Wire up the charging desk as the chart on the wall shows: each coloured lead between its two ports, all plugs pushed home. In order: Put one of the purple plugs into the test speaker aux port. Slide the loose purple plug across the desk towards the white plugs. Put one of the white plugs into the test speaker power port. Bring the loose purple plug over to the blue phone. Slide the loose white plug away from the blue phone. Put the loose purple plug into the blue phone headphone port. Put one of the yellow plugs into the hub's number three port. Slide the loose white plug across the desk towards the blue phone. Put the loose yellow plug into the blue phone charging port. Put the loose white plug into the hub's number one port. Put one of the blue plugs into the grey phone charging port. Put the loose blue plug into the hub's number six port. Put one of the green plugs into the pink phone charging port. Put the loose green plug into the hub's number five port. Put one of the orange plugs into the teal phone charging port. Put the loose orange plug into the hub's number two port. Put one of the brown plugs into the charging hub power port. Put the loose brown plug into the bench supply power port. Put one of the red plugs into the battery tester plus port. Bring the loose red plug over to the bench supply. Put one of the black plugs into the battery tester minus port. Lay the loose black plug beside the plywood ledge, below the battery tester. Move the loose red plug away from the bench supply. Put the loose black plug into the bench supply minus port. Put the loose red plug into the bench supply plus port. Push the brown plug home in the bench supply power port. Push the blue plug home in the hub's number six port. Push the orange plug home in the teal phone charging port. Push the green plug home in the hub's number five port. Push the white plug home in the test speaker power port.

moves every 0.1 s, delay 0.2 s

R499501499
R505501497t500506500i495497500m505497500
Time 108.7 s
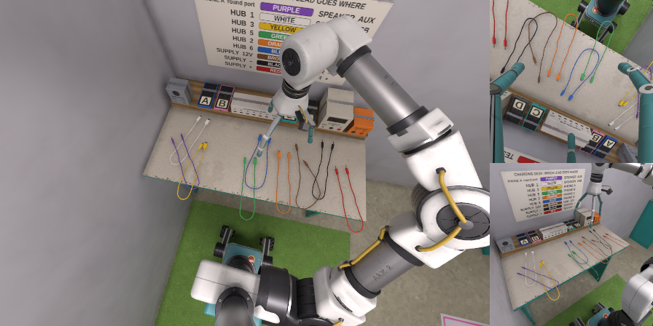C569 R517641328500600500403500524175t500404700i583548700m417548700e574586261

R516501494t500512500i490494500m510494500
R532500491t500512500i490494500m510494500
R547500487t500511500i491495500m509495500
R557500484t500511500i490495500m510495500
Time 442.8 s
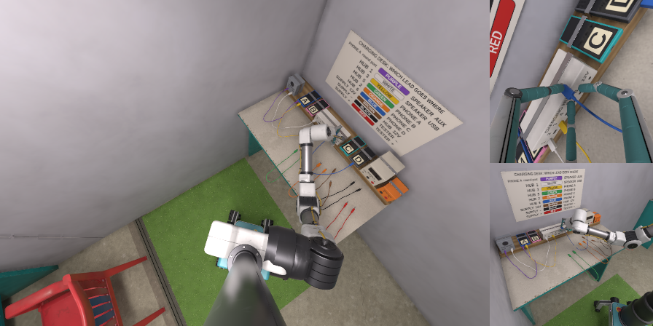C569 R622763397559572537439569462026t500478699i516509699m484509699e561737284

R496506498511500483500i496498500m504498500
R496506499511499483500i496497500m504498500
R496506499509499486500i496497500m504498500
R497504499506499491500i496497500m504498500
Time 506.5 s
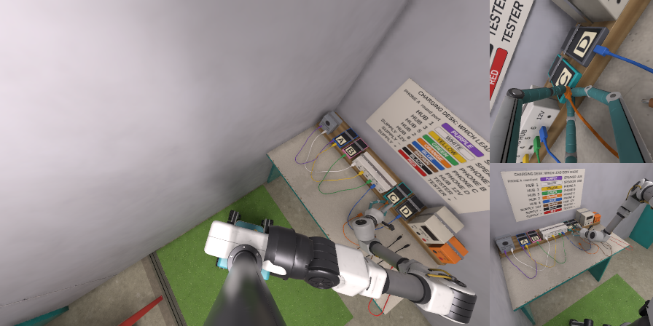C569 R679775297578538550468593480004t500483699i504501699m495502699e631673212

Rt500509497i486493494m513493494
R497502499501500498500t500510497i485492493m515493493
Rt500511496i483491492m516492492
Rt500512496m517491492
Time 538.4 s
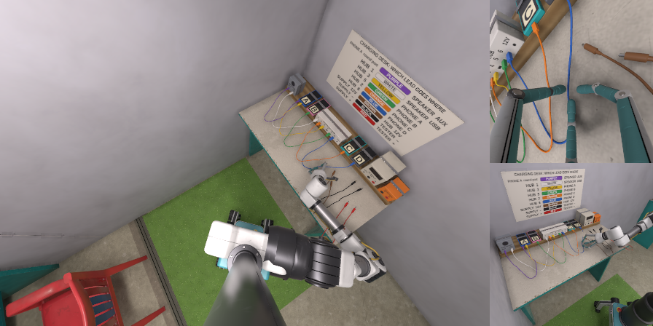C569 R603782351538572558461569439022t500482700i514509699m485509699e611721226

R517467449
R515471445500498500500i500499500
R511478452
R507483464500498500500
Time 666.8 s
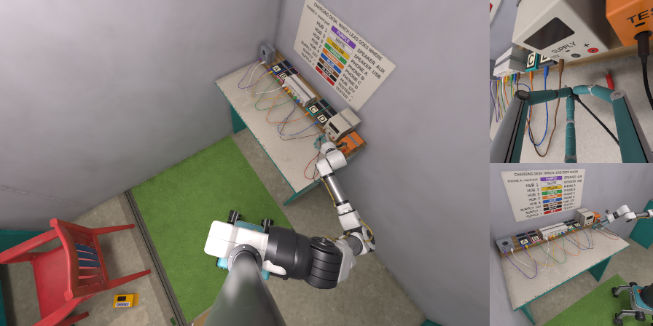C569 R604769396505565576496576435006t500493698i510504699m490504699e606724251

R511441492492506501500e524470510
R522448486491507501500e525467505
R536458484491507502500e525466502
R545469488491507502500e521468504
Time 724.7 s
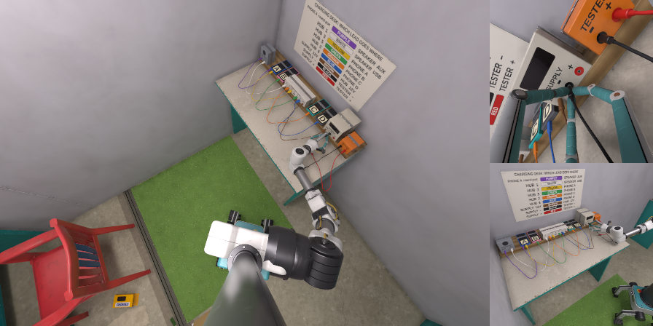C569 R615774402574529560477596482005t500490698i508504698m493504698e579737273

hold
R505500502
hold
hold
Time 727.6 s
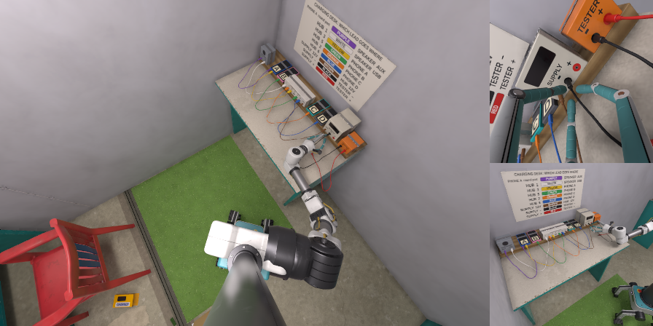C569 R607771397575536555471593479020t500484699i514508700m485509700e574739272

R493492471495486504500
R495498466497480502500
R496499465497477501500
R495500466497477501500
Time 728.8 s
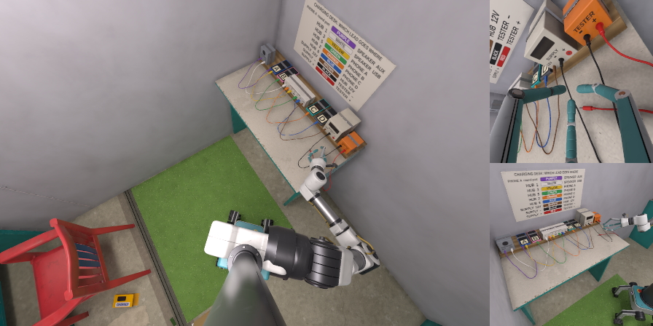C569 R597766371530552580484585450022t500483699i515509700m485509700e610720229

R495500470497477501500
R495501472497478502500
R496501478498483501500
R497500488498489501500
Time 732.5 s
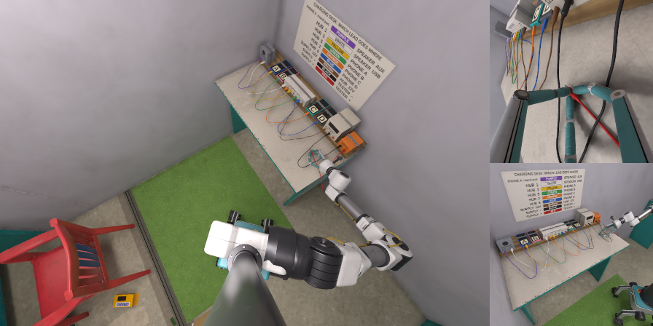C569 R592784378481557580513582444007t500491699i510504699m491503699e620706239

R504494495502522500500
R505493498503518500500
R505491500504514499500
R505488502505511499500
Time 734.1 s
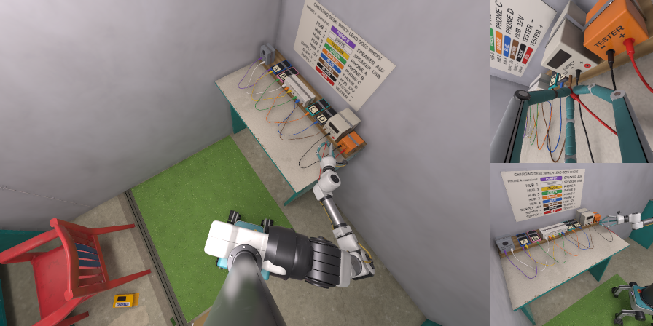C568 R608760383521533592493594468007t500492699i510504699m491503699e600730228

R518474512502500499500e518485507
R518477512
R518480511
R518485510
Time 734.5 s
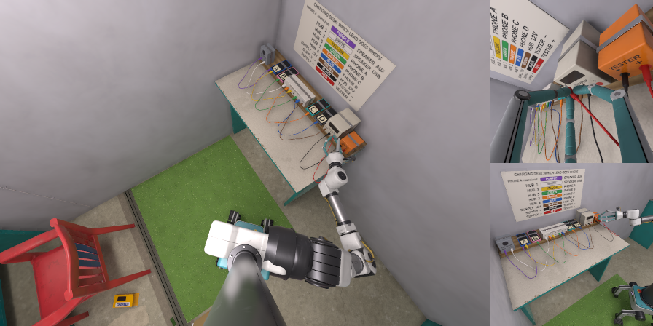C568 R615750387521529593493596471007t500492699i510504699m491503699e604726231

R519489510
R518494509
R516496509
R513499508
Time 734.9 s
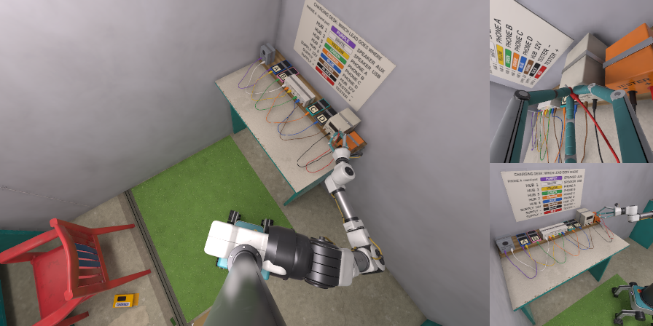C568 R622746391522529593494596472007t500492699i510504699m491503699e608722234

R512499507
R509500506
R507500505
R504500503
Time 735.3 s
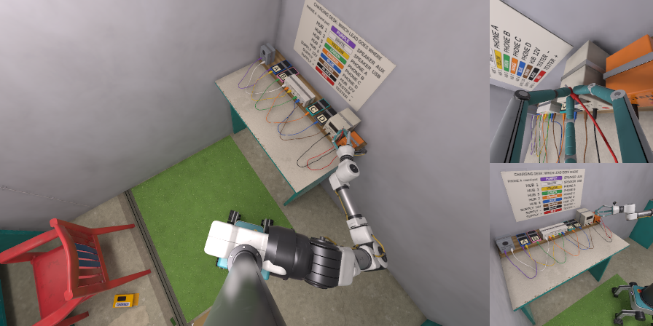C569 R626746393521529593493596471007t500492699i510504699m491503699e610720236

hold
hold
hold
hold
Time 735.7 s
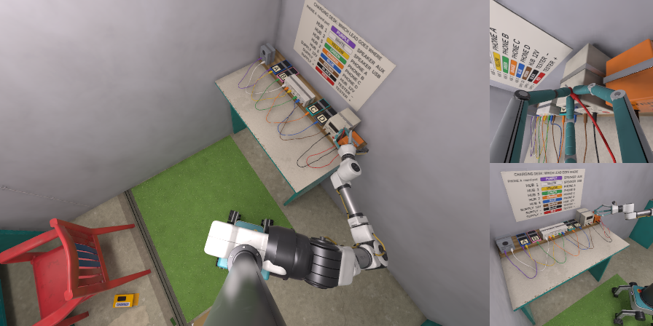C569 R627746394521529593493596471007t500492699i510504699m491503699e610720237

hold
hold
R498502498496499501500
R498504498492498502500
R498502499487498503500
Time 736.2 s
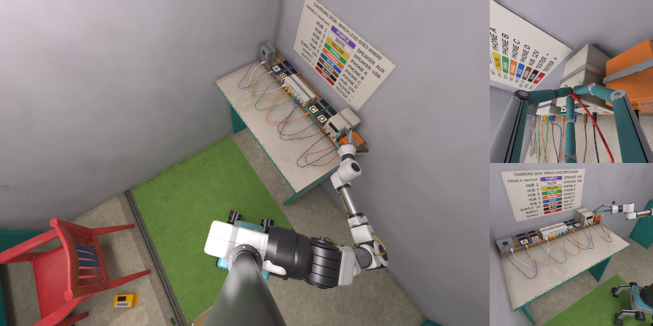C569 R627746394521529593493596471007t500492699i510504699m491503699e611719237

R499501500482498504500
R500499500479499504500
R501498500477500505500
R501498499477500505500i495499499
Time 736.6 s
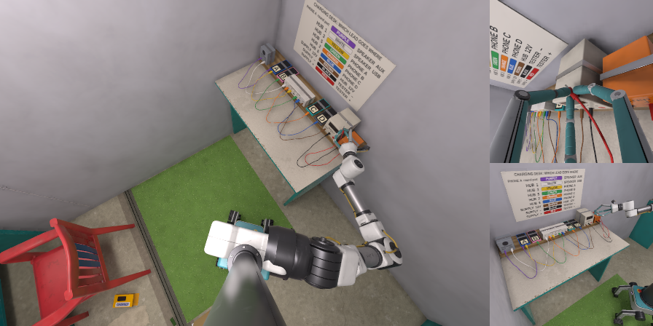C568 R626747394518543588491590458007t500492699i510504699m490503699e621703242

R500497500477500505500
R499497502476500505500
R498497503476500505500
R497497504476500505500
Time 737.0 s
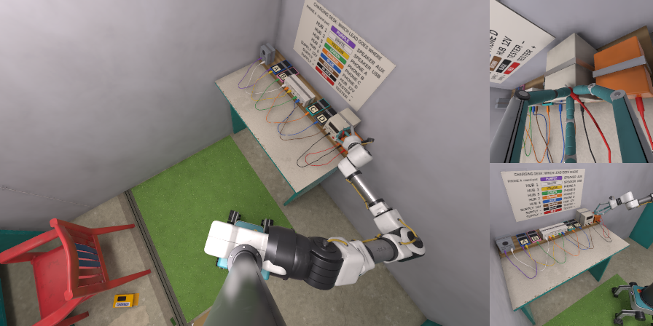C569 R627748394516565575486576437007t500492699i510504700m490503699e626691251

R497497504478499505500i496499499m504500499
R497498502484499503500i499500500m501500500
Rt500501500i500501500m499500500
Rt500499500i501501500m498501500
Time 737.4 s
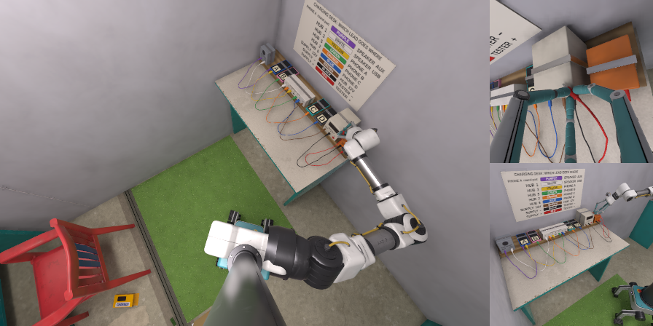C569 R627747394511582556483557420007t500491699i511504700m491503699e625686264

Rt500498500i502502500m498501500
Rm498501500
Rt500499500m499501500
R499502498
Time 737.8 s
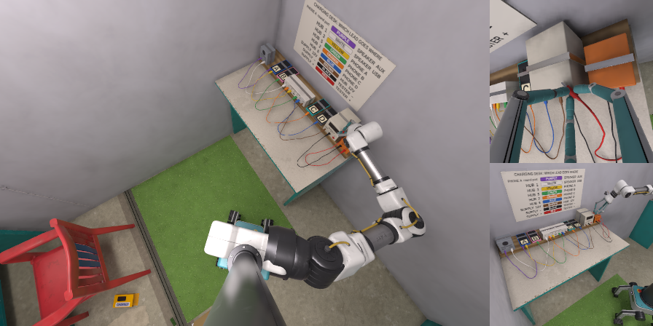C569 R627748393511585552483553417011t500489699i513505700m489504699e625686265

R499502497501501500500
R499504496506501499500
R499506496513501497500
R498507495518501496500
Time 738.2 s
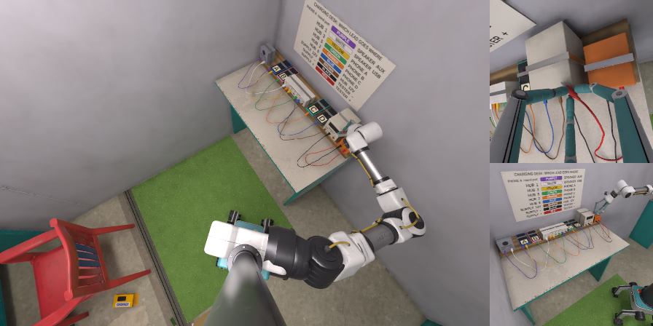C569 R627748393511585552483553417013t500488699i513506700m488505699e625686263

R498508495520501496500
R497508496520500496500
R497507497520500496500t500502499
R496507498520500495500t500503499
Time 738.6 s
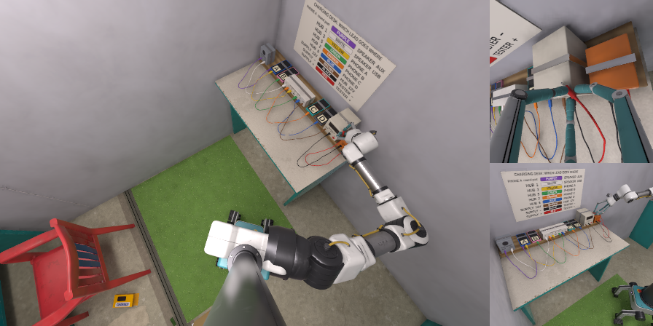C569 R628749393515573567484569429014t500487699i513506700m488505699e627689253

R496507498519500496500
R496506498514500497500
R497505498
Rt500503499
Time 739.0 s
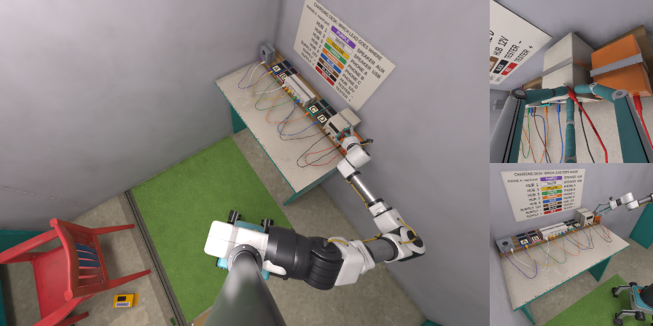C568 R627749394518556581488583445013t500488699i513506700m488505699e625697246

Rt500504499
hold
Rt500505499
R499502499503500499500t500499500i494499499m505499500
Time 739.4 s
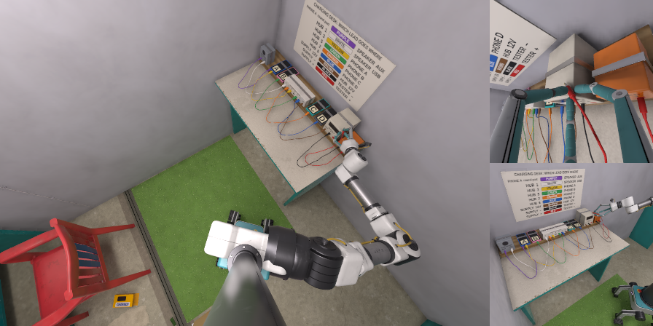C568 R627749393519552583488585449014t500487699i513506700m488505699e624698245

R498503498509500498500
R498504497513500497500i495498500m505499500
R498504497516500496500t500502500i498499500m503499499
R498503497517500496500t500508498i493495497m509496496
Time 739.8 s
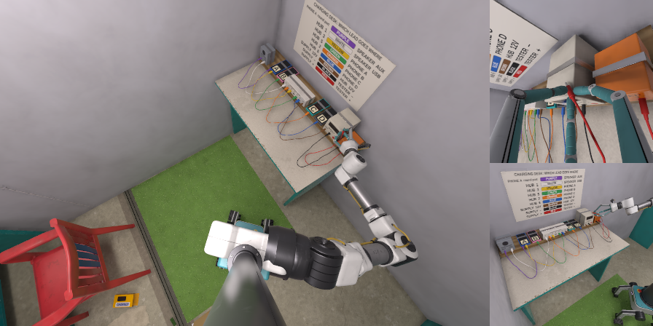C569 R627750393520546587490589456010t500485699i509505700m491504700e622703242

R498503497518500496500t500512496i486492493m515491493e453563478
R500504496515500496500t500513495i483490492m516490492
R500504496t500511496
R496502494504503498500t500508497i486491494m512492494
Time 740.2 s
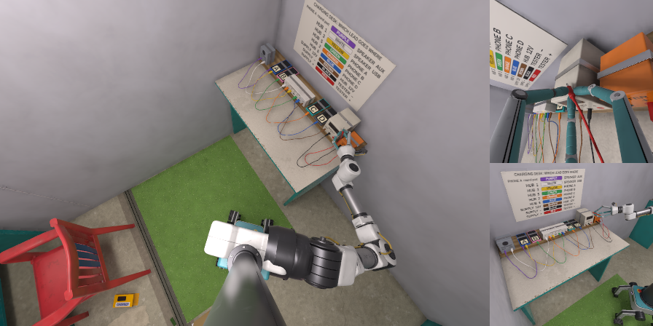C568 R626749393521528594493596473006t500489698i508505699m493504699e610720236

R488499491501507499500i487491494
R477497488501512500500m513493495
R469498487501517500500t500509497m512493495
R466504491501521500500
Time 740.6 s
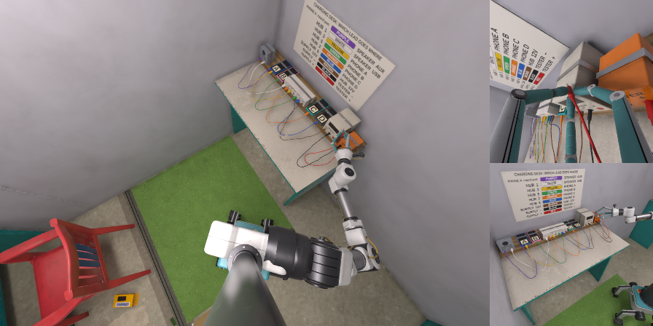C568 R624749390527525593493597476006t500488698i508504699m493503698e604726234

R467511498500523500500
R472519506500524500500i488492494m511494495
R478524512500525500500t500510497i486491494m513493495
R483528514500525500500t500507498i490493496m509495497
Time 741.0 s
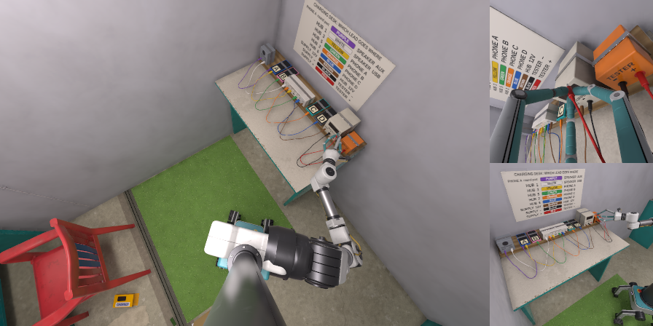C568 R616752388549524584488597479006t500488698i508504699m493503698e589738239

R487531513500524500500
R490533510500524500500
R493534507500524500500
R494533504500520500500
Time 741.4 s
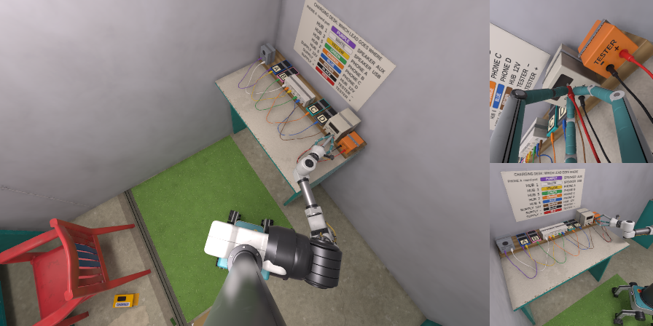C569 R614762391570524567482597484007t500488699i508504699m493503699e571746254

R496530502500514500500
R498524500
R499515499500503500500
Rt500508497i489494495m511495495
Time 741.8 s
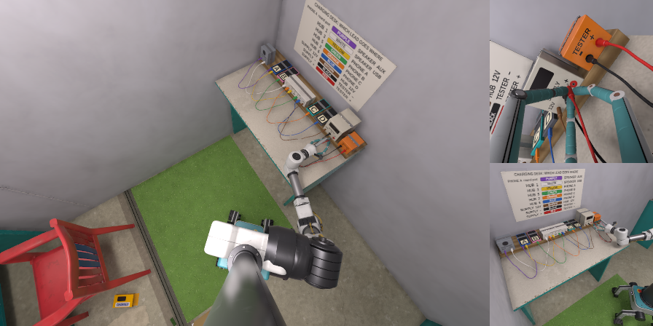C569 R614772391581524553480597487007t500488699i508504699m493503699e562746264

hold
hold
hold
R503501500497496503500
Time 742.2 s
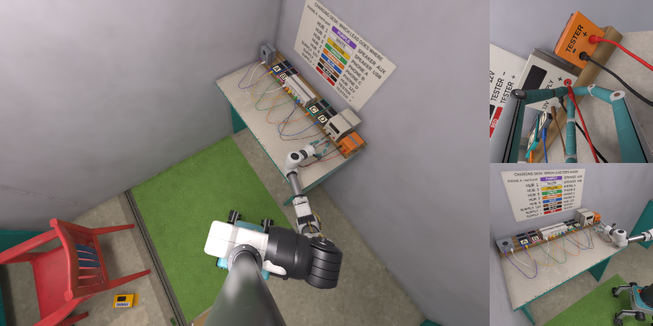C569 R614774391582524552480597488006t500488698i508504699m493503698e561746265

R507501502495493505500
R510501503495492506500
R510500504496493505500
hold
hold
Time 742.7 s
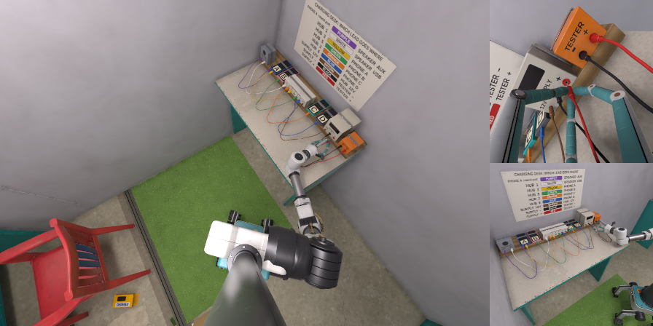C569 R616774392577531556476595481006t500488698i508505699m493504698e565746262

hold
hold
R500500501t500509497i487493495m513493495
R500499502501500500500t500510497i485492494m514492494
R501499503
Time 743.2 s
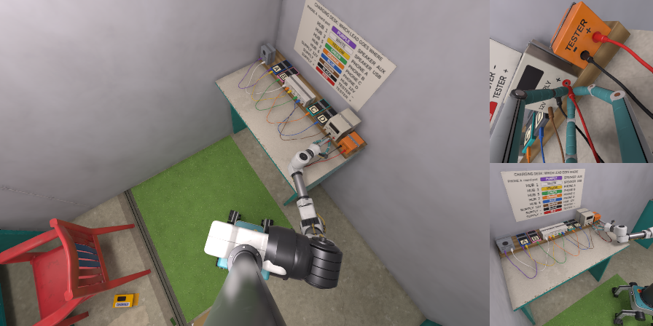C569 R617774393575533558474594479006t500488698i508505699m493503698e565746262

R501500502t500511497
R502500502
R502500501
R502500502
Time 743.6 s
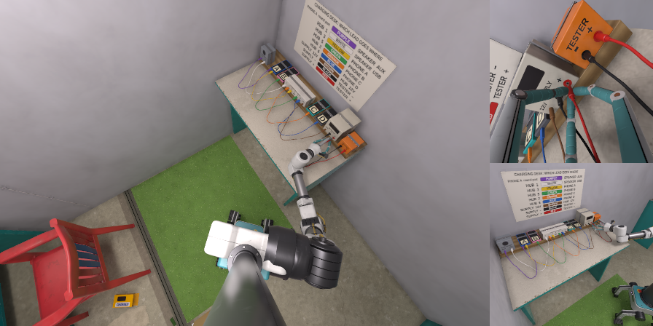C569 R618774394575533558474595480006t500489698i508505699m493503698e566746263

R502500502
R502500502
Rt500512496i483490493m517491493
Rt500514495i481488492m519489492
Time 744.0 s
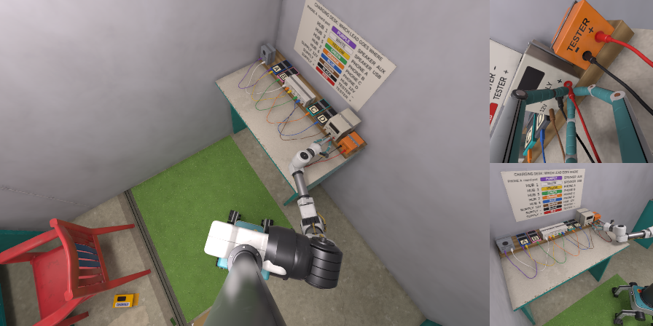C569 R619774394575533558474595480006t500489698i508505699m493504698e566745263

Rt500515494i479487490m521488490
Rt500515494
hold
R502500500t500517493i476485488m524486488
